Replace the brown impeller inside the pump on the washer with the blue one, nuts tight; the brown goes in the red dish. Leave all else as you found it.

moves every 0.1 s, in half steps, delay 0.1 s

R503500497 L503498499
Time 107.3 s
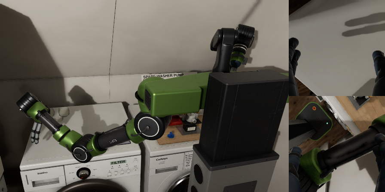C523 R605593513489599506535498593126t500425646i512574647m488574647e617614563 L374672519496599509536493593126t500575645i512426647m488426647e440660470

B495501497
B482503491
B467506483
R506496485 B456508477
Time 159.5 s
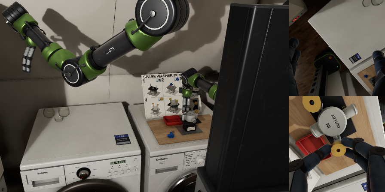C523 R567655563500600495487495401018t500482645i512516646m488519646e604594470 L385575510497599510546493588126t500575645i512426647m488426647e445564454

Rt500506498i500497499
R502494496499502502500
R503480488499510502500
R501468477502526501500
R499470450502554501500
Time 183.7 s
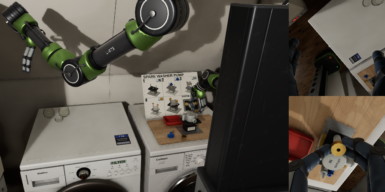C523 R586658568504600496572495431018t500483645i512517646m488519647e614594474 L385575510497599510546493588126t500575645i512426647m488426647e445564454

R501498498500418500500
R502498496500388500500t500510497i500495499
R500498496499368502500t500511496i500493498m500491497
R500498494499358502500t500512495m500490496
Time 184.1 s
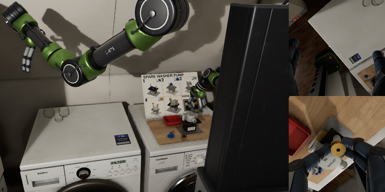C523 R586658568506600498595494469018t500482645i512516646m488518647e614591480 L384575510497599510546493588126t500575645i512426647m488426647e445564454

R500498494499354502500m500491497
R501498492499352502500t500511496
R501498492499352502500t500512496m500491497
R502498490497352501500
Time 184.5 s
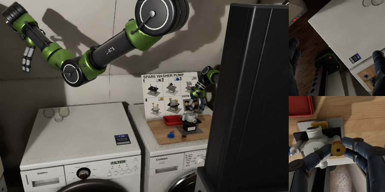C523 R586659568506600504589493545017t500483645i512516646m488518646e612583491 L384575510497599510546493588126t500575645i512426647m488426647e445564454

R504496491497352501500
R506496492496352500500
R506496492496352498500
R506496492496354498500
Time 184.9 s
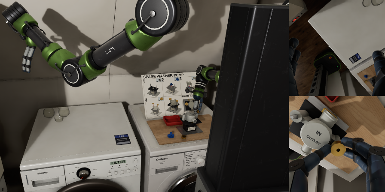C523 R586659567501600507529493595017t500483645i512516646m488518646e607573500 L385575510497599510546493588126t500575645i512426647m488426647e445564454

R507498492496354498500
R507496492499352497500
R507496494499352497500
R509498495499352497500
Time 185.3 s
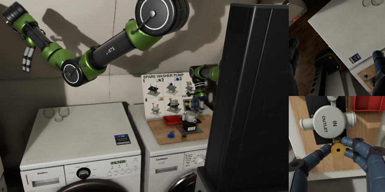C523 R587658567496600506452493588017t500483645i512516646m488518646e603573500 L385575510497599510546493588126t500575645i512426647m488426647e445564454

R508498497500352496500
R508498497502352496500
R508498497502352496500
R507498499502352496500
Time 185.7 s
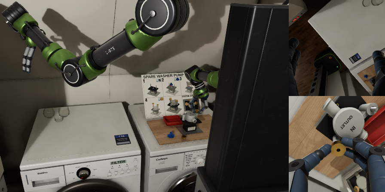C523 R587658567493600502404493527017t500483645i512516646m488518646e602582490 L385575510497599510546493588126t500575645i512426647m488426647e445564454

R505498498502352496500
R504498500502352496500
R503498499503352497500i500493497m500490497
R502496501503356499500
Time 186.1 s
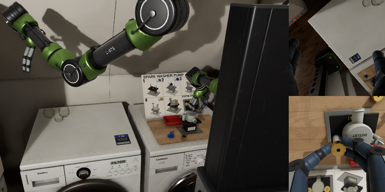C523 R587658567494600496414493450017t500483645i512516646m488518646e606590479 L385575510497599510546493588126t500575645i512426647m488426647e445564454

R504496502504374500500
R504496502504400500500
R504498502504434500500
hold
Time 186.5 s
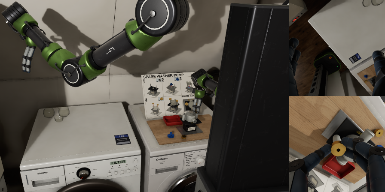C523 R587658568498600494463493408017t500483645i512517646m488518647e609594472 L384575510497599510546493588126t500575645i512426647m488426647e445564454

hold
hold
hold
R504498500502500501500
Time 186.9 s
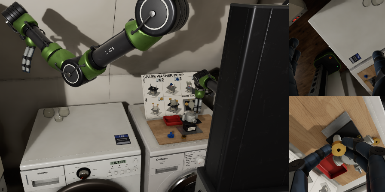C523 R587658568499600494472494404017t500483645i512517646m488519647e610594472 L384575510497599510546493588126t500575645i512426647m488426647e445564454

Rt500510496i500492497m500489496
Rt500507497i500494498m500492497
R504498500500502500500t500502499i500498499m500497499
R503498499500510500500t500499500i500501500m500501500
R503496497500530500500t500498500i500502500m500502500
R504496495500554500500t500497500i500503500m500503500
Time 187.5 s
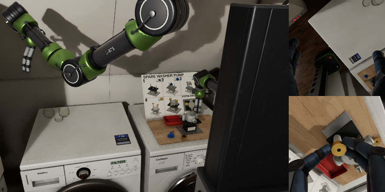C523 R587658568498600495470495405020t500482645i512518646m488521647e610594472 L385575510497599510546493588126t500575645i512426647m488426647e445564454

R505496493500590500500t500496500i500504500m500503500
R505496493500620500500t500493500i500506500m500505499
R504496495500642500500m500504500
R504496495501652498500t500496501m500502500
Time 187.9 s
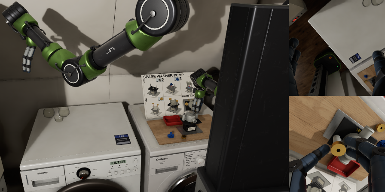C523 R588658567495600496428493431031t500476645i512523646m488525646e606591477 L385575510497599510546493588126t500575645i512426647m488426647e445564454

R502496494501656498500
R502496494499658497500t500499500
R500496494499658497500i500501501
R501496492496658498500
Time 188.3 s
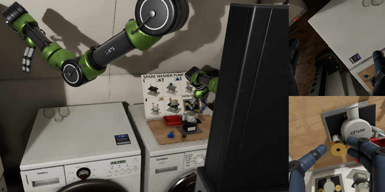C523 R587658567493600501401493508035t500473645i512525646m488526647e602582489 L384575510497599510546493588126t500575645i512426647m488426647e445564454

R501496492496658498500
R501496492496658500500
R500494494497658501500
R500494494497658501500
